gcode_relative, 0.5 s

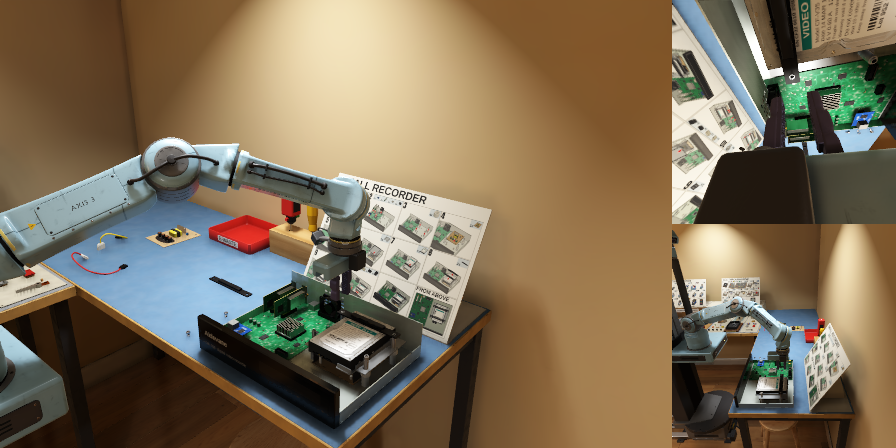R 667 -328 120, 1 0 -100, -100 0 -1, 24. Base. Camera -118 -935 656, 72 58 -37, 63 -78 2

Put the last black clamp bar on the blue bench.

G91 G1 X-1.2 Y-62.4 Z-8.6
